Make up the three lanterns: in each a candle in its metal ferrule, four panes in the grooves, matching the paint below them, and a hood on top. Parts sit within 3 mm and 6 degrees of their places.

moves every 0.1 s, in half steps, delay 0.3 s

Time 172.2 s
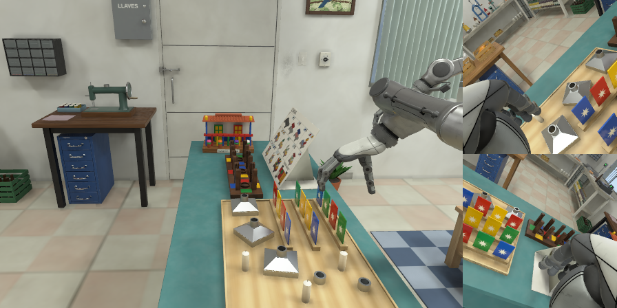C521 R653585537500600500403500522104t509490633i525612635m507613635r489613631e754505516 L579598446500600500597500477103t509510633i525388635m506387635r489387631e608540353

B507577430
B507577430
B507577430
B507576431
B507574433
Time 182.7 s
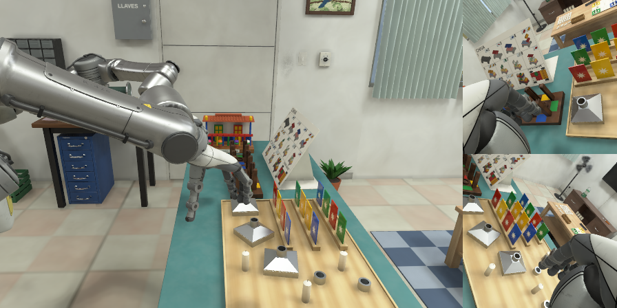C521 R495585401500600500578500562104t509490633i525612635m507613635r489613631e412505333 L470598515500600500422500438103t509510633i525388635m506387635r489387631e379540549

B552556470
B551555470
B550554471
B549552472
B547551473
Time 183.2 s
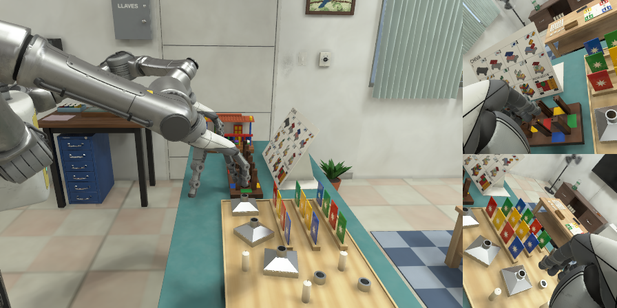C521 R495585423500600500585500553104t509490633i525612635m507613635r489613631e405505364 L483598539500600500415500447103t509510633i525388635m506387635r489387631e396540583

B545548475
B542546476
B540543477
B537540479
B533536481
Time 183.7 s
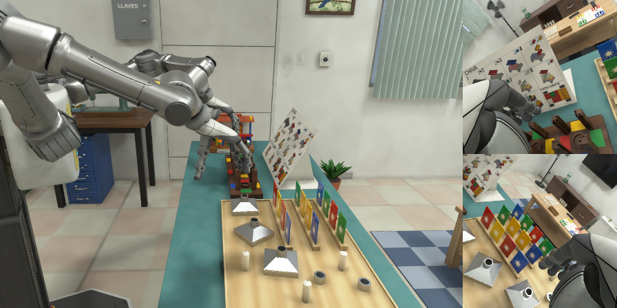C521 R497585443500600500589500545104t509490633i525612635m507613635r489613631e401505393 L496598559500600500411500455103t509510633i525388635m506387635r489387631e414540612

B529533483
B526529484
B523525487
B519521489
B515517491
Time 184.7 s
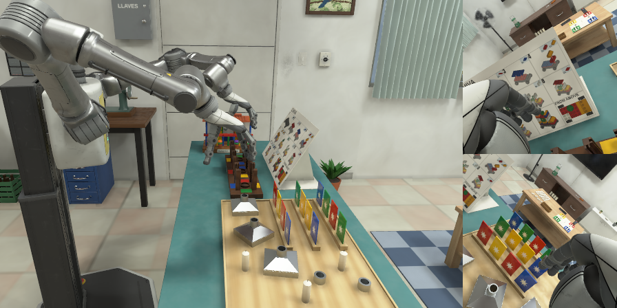C521 R501585464500600500594500535104t509490633i525612635m507613635r489613631e400505427 L513598579500600500406500465103t509510633i525388635m506387635r489387631e439540642

Ri499500500m500498500
Ri497500500m499479498r500489501
Ri494500500m498453484r499455493
Ri493500500m500443458r499437468
Rm501460454r500448443
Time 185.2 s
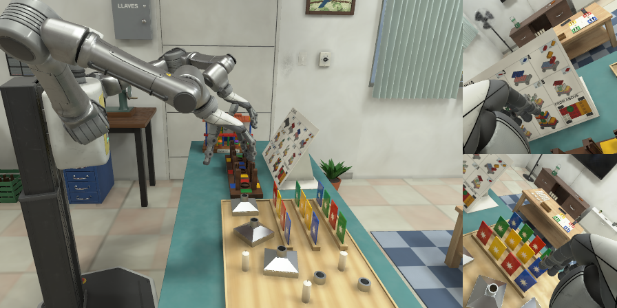C521 R501585463500600500594500535104t509490633i524612635m506611635r489613631e401505428 L513598579500600500406500465103t509510633i525388635m506387635r489387631e439540643

Rm502484468r500477450
Rr501496478
Rm500499493r501500494
Rt500502501i499500500r501501497
Rt501506501i500496501m500500497 L486498516
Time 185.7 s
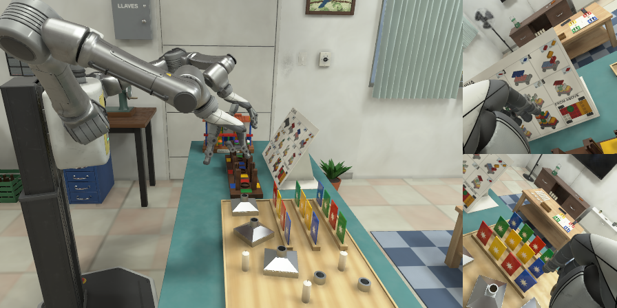C521 R501585463500600500594500535073t509490633i517611635m506548586r488543575e401505428 L513598579500600500406500465103t509510633i525388635m506387635r489387631e439540643

Rt502509501i500493501 L467498537500496500500
Rt502510500i500491500 L448498563500494500500
Ri500490499 L433498582500494500500
Ri500490499 L425498592500494500500
Rt501502499i500490500 L423498593500492500500
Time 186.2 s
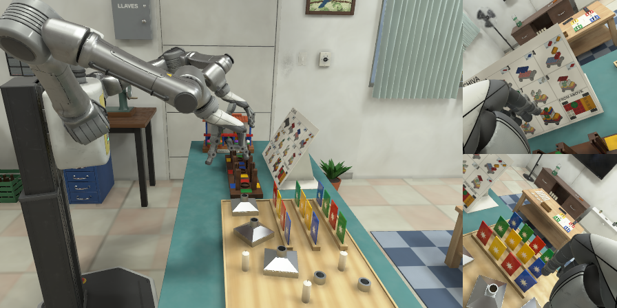C521 R501585463500600500594500535063t510496634i517604636m507547580r489544571e401505428 L509598584500600500407500464103t509510633i525388635m506387635r489387631e437539647

Rt501505500i500490500 L425498592499492503500
Rt502509500i500490500 L425498592499492503500
Rt502510500i500490500 L423498593501492502500
Rt502511500i500495500 L422498594501492502500
Rt502510500i500496500 L422498594501492502500
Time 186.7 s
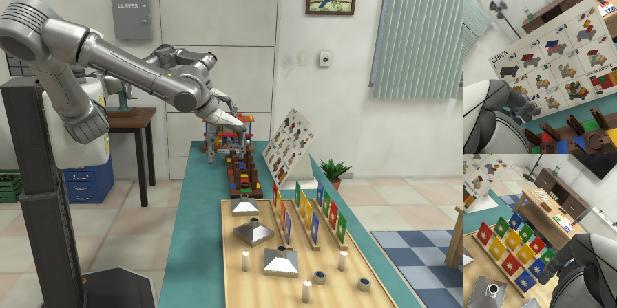C521 R501585464500600500594500535045t511506634i517587635m507547580r489544571e401505427 L491598607501600500409500458103t509510633i525388635m506387635r489387631e422537668

Rt502509500i500496500 L423498593501492502500
Rt501507500 L423498593501492502500
Rt500507499i501488498m500500499r500500499 L424500594499492503500
Rt500498500i500499500m500499500r500499500 L425498592499492503500
Rt500499500m500500501 L423498593501492502500
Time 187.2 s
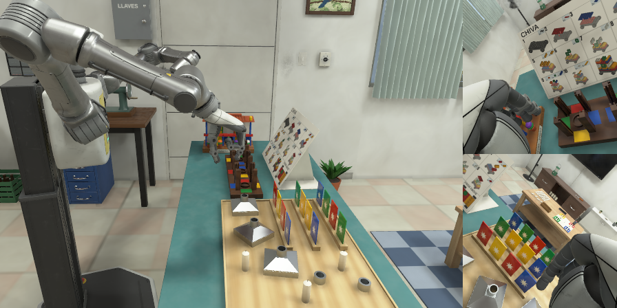C521 R501585464500600500594500535025t514521634i517578635m507547580r489544571e401505427 L472598631501600500413501452103t509510633i525388635m506387635r489387631e399537687

Rt500507499i500496499m500501500 L425498592500492500500
Rt502522495i502480494m500500497r500500497 L427500590500492500500
Rt500500501i499502501m500500499r500501500 L437498577500492500500
Rm500500501r500500501 L450498560
Rr500500502 L470498535501496502500
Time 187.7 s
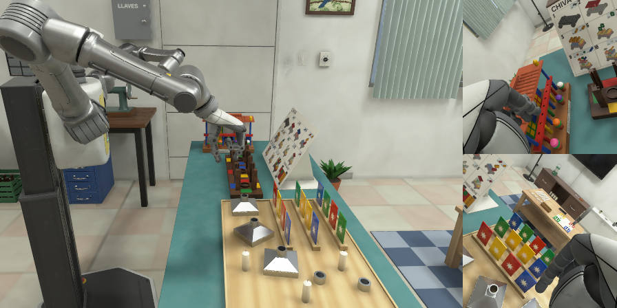C521 R501585464500600500594500535015t515528633i517571634m507547580r489543571e401505427 L453598656500600500416500446103t509510633i525388635m506387635r489387631e367538698

L487500513
Rt500499500
hold
L497498499
hold
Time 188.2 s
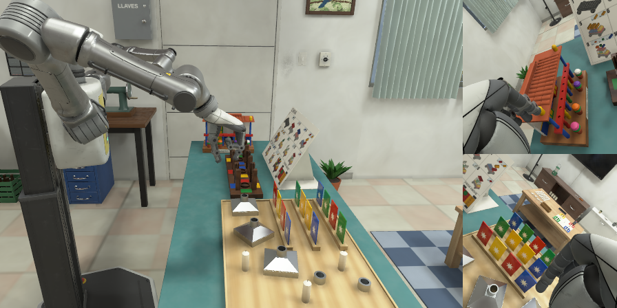C521 R501585464500600500594500535020t514525635i516576636m507547580r489543571e401505427 L444598667500600500418500442103t509510633i525388635m506387635r489387631e349539699

hold
R496496500 L496496500
R496496500
hold
hold
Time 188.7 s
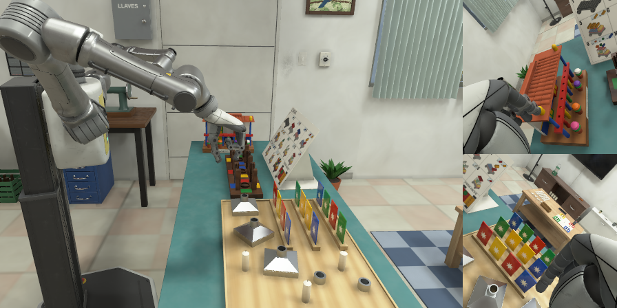C521 R501585464500600500594500535020t514525634i516576636m507547580r489543571e401505427 L444598667500600500418500442103t509510633i525388635m506387635r489387631e349539699

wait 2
R507492500502498496500
R527482502507498489500e508512490
R552468503512496478500e515518486 Le501494497
R574454498515498467500e520526478
R596442485517502459500e524536471
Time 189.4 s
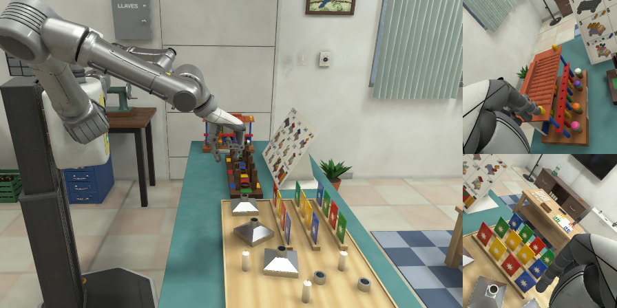C521 R501584464501600501594499535020t514525634i516576636m507547580r489543571e401506427 L444597667500600500418500442103t509510633i525388635m506387635r489387631e349539699

R612434463515508453500e531546467
R621432437510516449500e537554465
R626436407506528449500e542560465
R621456377500540458500e548566468
R607486353494548471500e553570472
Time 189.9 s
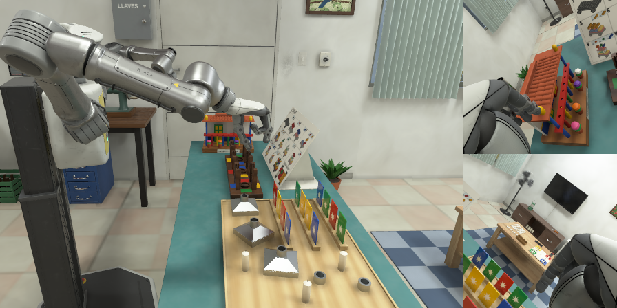C521 R524572461529595512589468533020t514525634i516576636m507547580r489543571e406513421 L444597667500600500418500442103t509510633i525388635m506387635r489387631e349538698

R588518342489554486500e555574475
R564556342486556504500e557572481
R538590356485552521500e559570489
R514614383486542535500
R493628413490532544500
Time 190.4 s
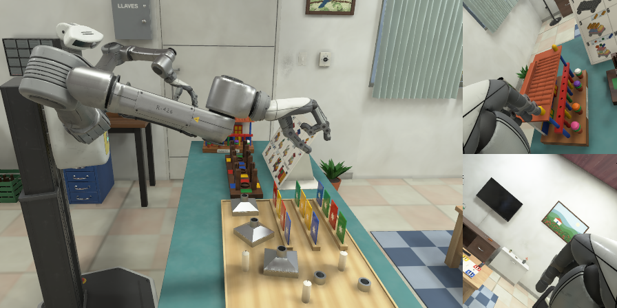C521 R554564428558582495582443505020t514525634i516576636m507547580r489543571e418529414 L444597667500600500418500442103t509510633i525388635m506387635r489387631e349538698

R479626444493522549500
R470614471497514549500e546546506
R469596491499506543500
R473570503501500535500
R477548505501500525500
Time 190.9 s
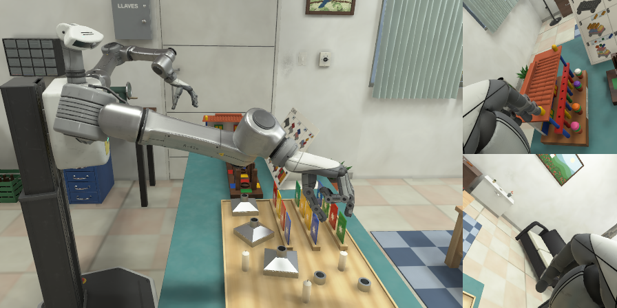C521 R556593399525593473593470481020t514525634i516576636m507547580r489543571e431544412 L444597667500600500418500442103t509510633i525388635m506387635r489387631e349538698

R488520503501500513500
R494504501
hold
hold
hold
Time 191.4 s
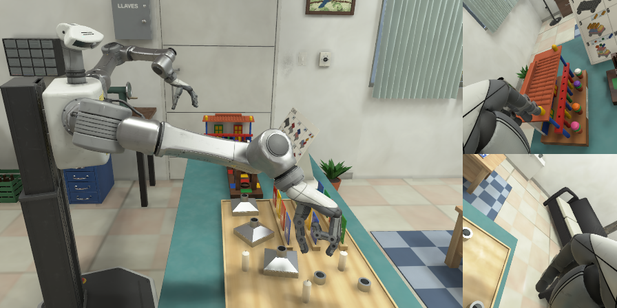C521 R550611398498597474598496479020t514525634i516576636m507547580r489543571e437550414 L444597667500600500418500442103t509510633i525388635m506387635r489387631e349538698

hold
hold
R499496503
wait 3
R497514502t501504500i500495500
R496536500t501506500i500493500
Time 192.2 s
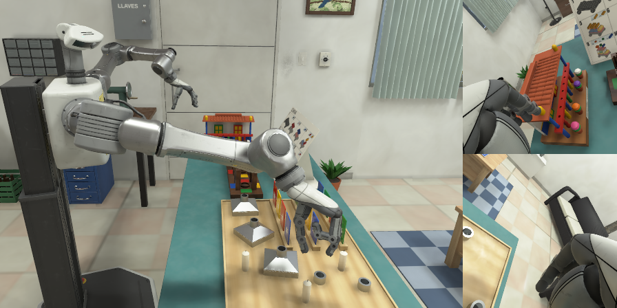C521 R550611398497597474598497479020t514525634i516576636m507547580r489543571e438551414 L444597667500600500418500442103t509510633i525388635m506387635r489387631e349538698

R496570500i500493500
R498596501t501505500i501493500
R497612502499500498500t501504500
R496608500t501504500i500497499
R496586500t500506499i500493498m500500499r500500499
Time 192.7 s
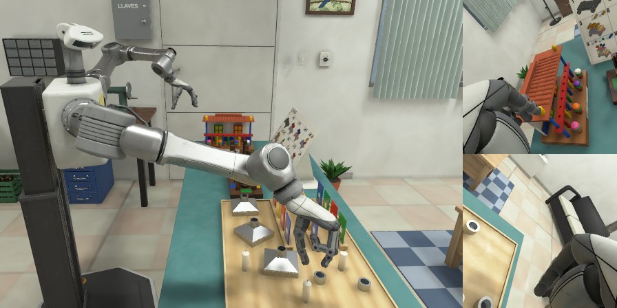C521 R550621399497597474598497479011t515531634i516569636m507547580r489543571e438553414 L444597667500600500418500442103t509510633i525388635m506387635r489387631e349538698

R496560500t500502500i499500500m500499500r500501500
R497530502m500500501r500501500
Rm500500501r500500501
Rr500499500
Ri500501500
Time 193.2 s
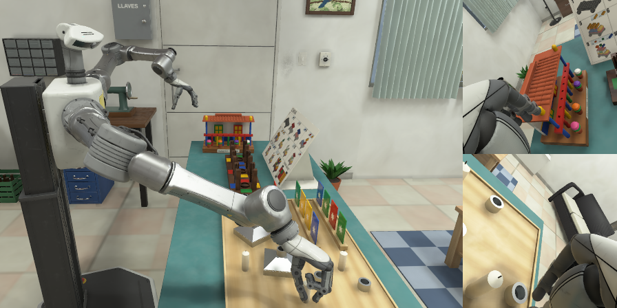C521 R549644398498596474598497479002t516537634i517562635m507547580r489544571e442564414 L444597667500600500418500442103t509510633i525388635m506387635r489387631e349538698

R498500501
R508514497
R516530495
R512538497
R504540500
R500530500
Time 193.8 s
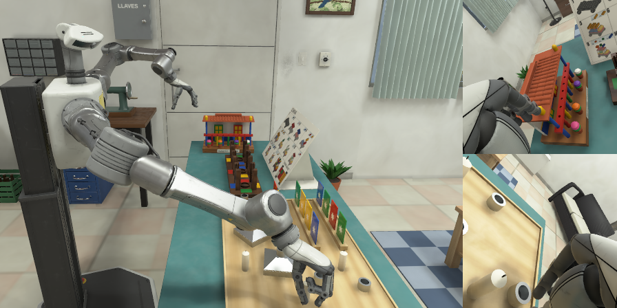C521 R551647398498596474598496479004t516536634i517565636m507547581r489543571e443566414 L444597667500600500418500442103t509510633i525388635m506387635r489387631e349538698

R497518499t500502500i500498500
R498508501t501505500i501495500
Rt501505500i501494500
R501498502t501505500i501494500
R501498502t501505500i501494500
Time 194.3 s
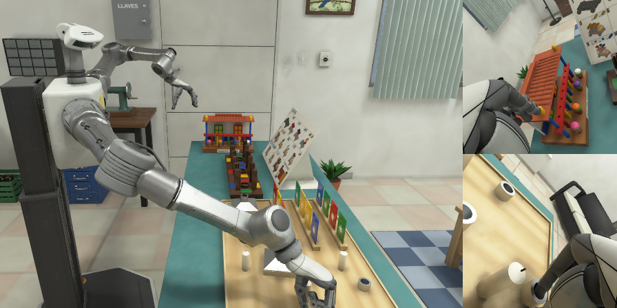C521 R552656398498596474598496479003t516537634i517564636m507547581r489543571e446574416 L444597667500600500418500442103t509510633i525388635m506387635r489387631e349538698

Rt500501500
Rt501511496i501489495m500500498r500500499e508494505
Rt502522491i503479490m500500496r500500497
Rt503529487i505474486
R497496499t503527487m500500497r500500497
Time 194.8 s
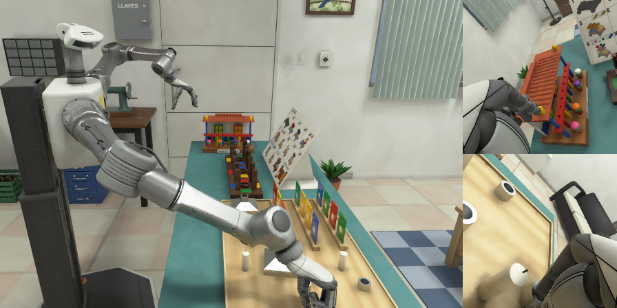C521 R553656398498596474598496479000t517541635i518558636m507547581r489543571e446574416 L444597667500600500418500442103t509510633i525388635m506387635r489387631e349538698

R497492499t503527487i503473486m500500497r500500497
R497470499t503527488m500500497r500500497
R496444505t503527488m500500497r500500497
R494416518t503527488m500500497r500501497
R489402535t503527488m500500497r500501497
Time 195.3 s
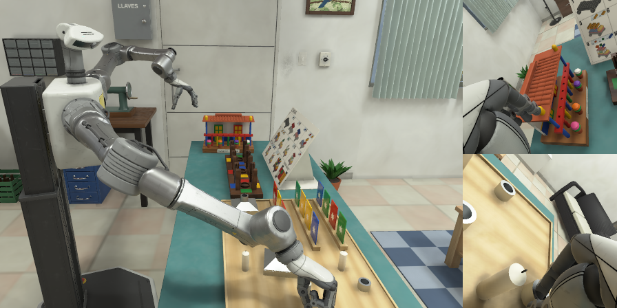C521 R553656397498596474598496479000t517543634i518557635m507547575r489543566e447573416 L444597667500600500418500442103t509510633i525388635m506387635r489387631e349538698

R486406561500498500500t503527488m500500497r500501497
R480422581501494502500t503527488m500500497r500501498
R477442599501492502500t503527488m500501497
R475460607501492502500t503527488r500502499
R474476613500490500500t503527488m500501499
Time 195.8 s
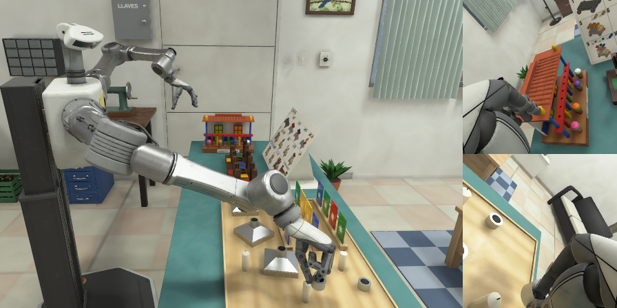C521 R551635406499596473598496480000t517543634i519557635m507547570r489544562e443561414 L444597667500600500418500442103t509510633i525388635m506387635r489387631e349538698

R475484615500490500500t503527488
R473490616503490501500t503527488
R473490616503490501500t503527488
R473492616501490502500t503527488
R473492616501488502500t503527488e532518518
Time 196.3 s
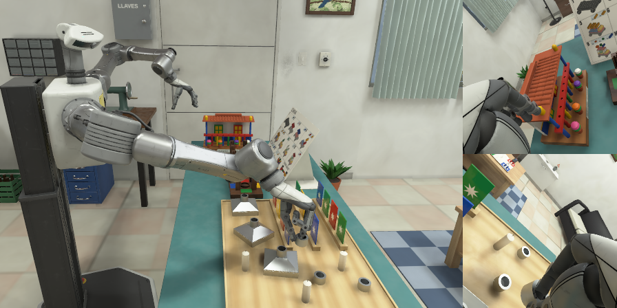C521 R546627434501596473599496488000t517543634i519557635m507549568r489547560e441556414 L444597667500600500418500442103t509510633i525388635m506387635r489387631e349538698

R475492615501488502500t503527488
R474490613500488500500t503527488
R474492613500488500500t503527488
R474492613501488502500t504527488
R474492613501488502500t504527488
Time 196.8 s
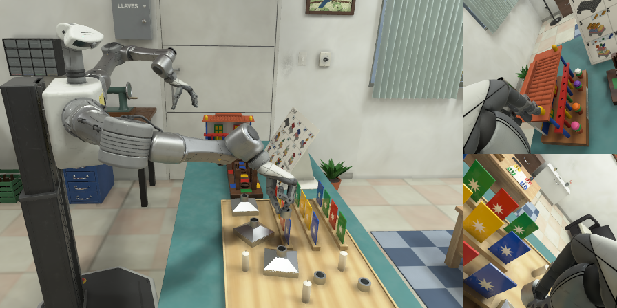C521 R540625461503596474600496497000t517543634i519557635m507549568r489547560e447560417 L444597667500600500418500442103t509510633i525388635m506387635r489387631e349538698

R474492613500488500500t504527488e555534546
R474492613500488500500t504527488e554530553
R474492613500490500500t504527488e560528562
R474492613501490502500t504527488e558534567
R473492611501488502500t504527488e557530573 L498498501
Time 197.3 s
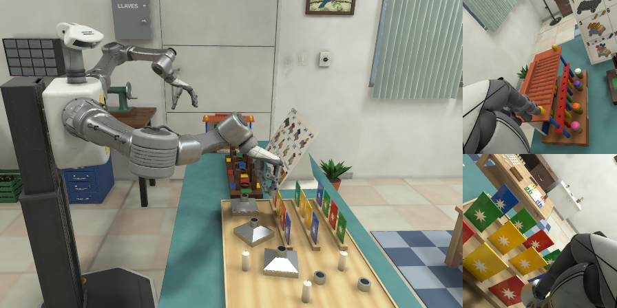C521 R534623494506596474600496509000t517543634i519557635m507549568r489547560e459569426 L444597667500600500418500442103t509510633i525388635m506387635r489387631e349538698

R473492611500488500500t504527488
R473492611502488499500t504527488
R474490613502488499500t504527488
R473492611501488502500t504527488
R474492610501488502500t504527488
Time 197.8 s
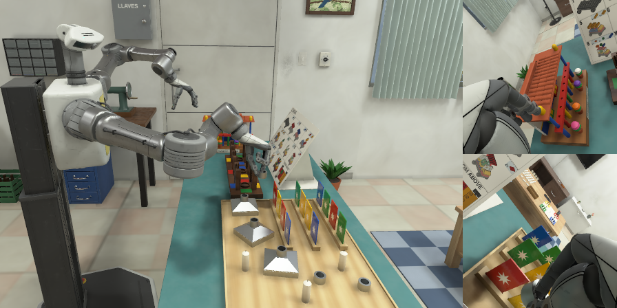C521 R528622524508596475598496519000t517543634i519557635m507549568r489547560e474576443 L444597667500600500418500442103t509510633i525388635m506387635r489387631e349538698

R474492610500490500500t504527488e535508598
R476492612502490499500t504527488e530506601
R474492613502490499500t504527488e525504605
R473492611502490499500t504527488
R473492609500490500500t504527488
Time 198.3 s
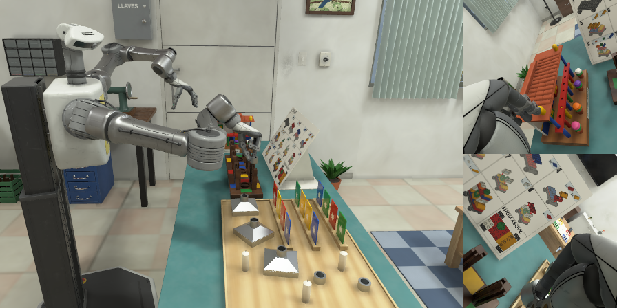C521 R522620554510597476596497528000t517543634i519557635m507549568r489547560e485581467 L444597667500600500418500442103t509510633i525388635m506387635r489387631e349538698

R473492609500490500500t504527488
R475496607502490499500t504527488
R476514605e495504602
R477538592502496499500
R486570561
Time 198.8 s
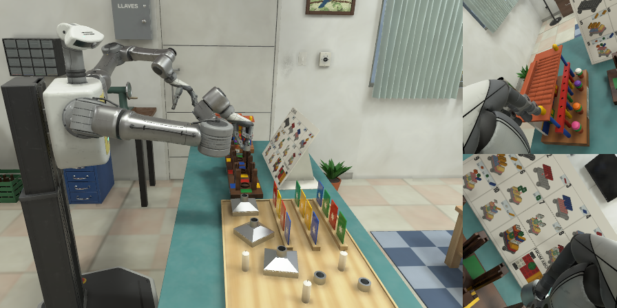C521 R516618584512597477593497537000t517543634i519557635m507549568r489547560e490582494 L444598667500600500418500442103t509510633i525388635m506387635r489387631e349538698

R493592526
R498588504
R498564497e492534498
R500534496
hold
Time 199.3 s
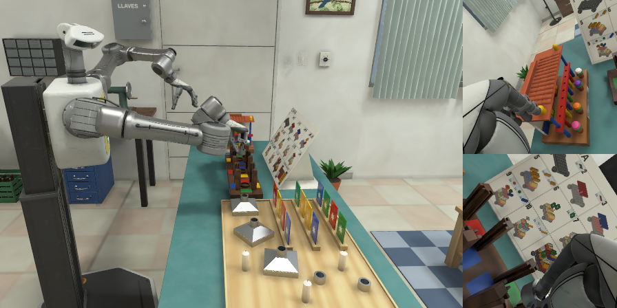C521 R513634601513596477592497539000t517543634i519557635m507549568r489547560e488588513 L444598667500600500418500442103t509510633i525388635m506387635r489387631e349538698

hold
R500498496
hold
hold
R500498496
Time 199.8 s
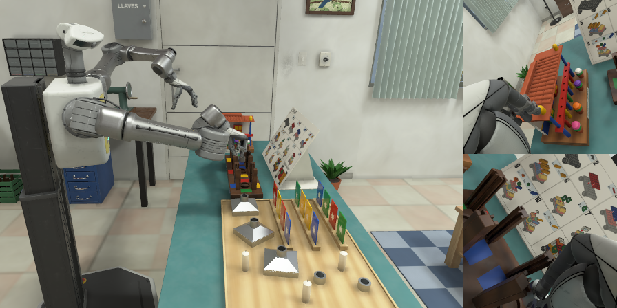C521 R513640601513597478592496539000t517543634i519557635m507549568r489547560e486593513 L444598667500600500418500442103t509510633i525388635m506387635r489387631e349537698

R500498493
hold
hold
hold
R500516496
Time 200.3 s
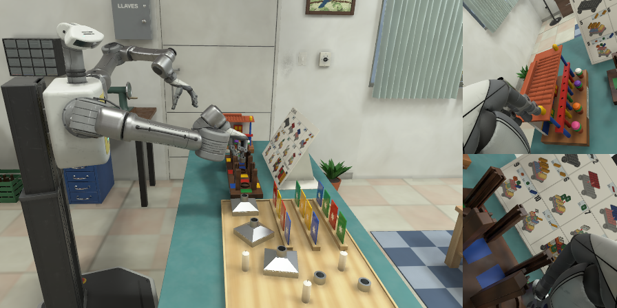C521 R513641601513597478592496539000t517543634i519557635m507549568r489547560e487593512 L444598667500600500418500442103t509510633i525388635m506387635r489387631e349537698

R501532494
R500542496
R500538496
R498532497
R499522498
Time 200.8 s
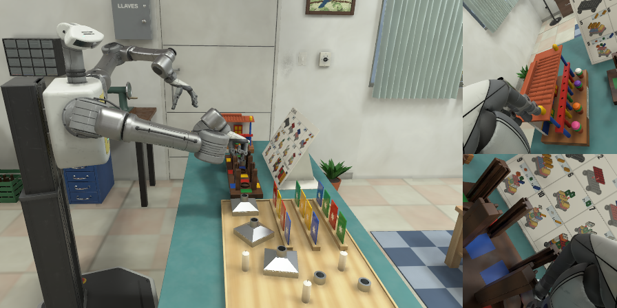C521 R513645600513597478592496539000t517543634i519557635m507549568r489547560e486595511 L444597667500600500418500442103t509510633i525388635m506387635r489387631e349537698

R499516498
R499512498
hold
hold
hold
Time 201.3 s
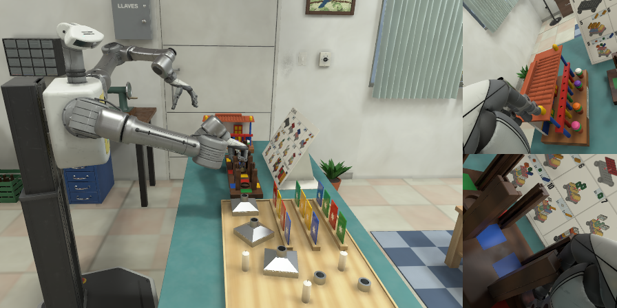C521 R513652600513597478592496539000t517543634i519557635m507549568r489547560e485600511 L444597667500600500418500442103t509510633i525388635m506387635r489387631e349537698

Rt503514495i502486494
Rt500501500i500499500
Rt500499500i500501500
hold
Rt500500499i500500499
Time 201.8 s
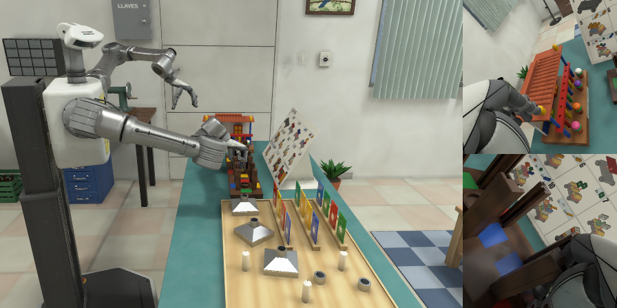C521 R513653600513597478592496539000t517543634i519557635m507549568r489547560e484600511 L444598667500600500418500442103t509510633i525388635m506387635r489387631e349537698

Rt500500499i500501500
Rt499496500i499505500m500500501
Rt499495500i498506500m500500502r500498505
Ri498506500m500499507r500497507
Rt500499501i498505500m500499505r500497507
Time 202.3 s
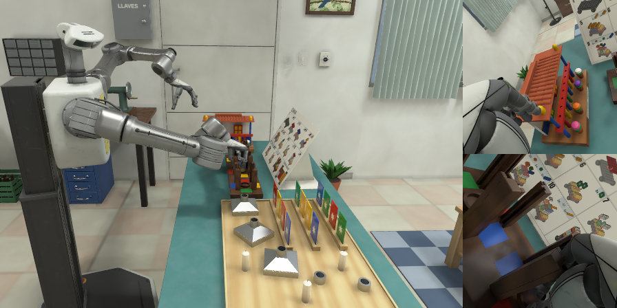C521 R513653600513597478592496539000t517540634i519560636m507549568r489547560e484600511 L444598667500600500418500442103t509510633i525388635m506387635r489387631e349537698

R500494496m500499507r500499506
R500482496t500501500i499503500m500500506e505486504
R499466498m500500505e508476505
R499450498i499500500r500500501
R498436497i500498500
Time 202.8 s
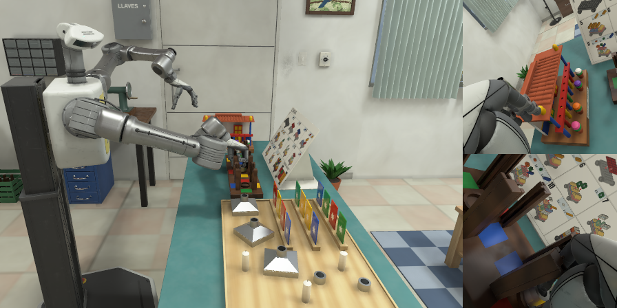C521 R513652600513597478592496539004t516536635i517566635m507547576r489543570e485600511 L444598667500600500418500442103t509510633i525388635m506387635r489387631e349537698

R498426497i500497500
R499430498
R499444498m500500501
R499466498
R498484497
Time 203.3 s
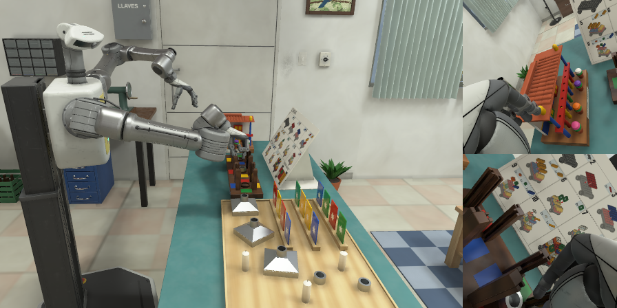C521 R513637600513597478592496539003t516537634i517565635m507547579r489543571e487593511 L444597667500600500418500442103t509510633i525388635m506387635r489387631e349538698

hold
hold
hold
R499498498
hold
R500498500
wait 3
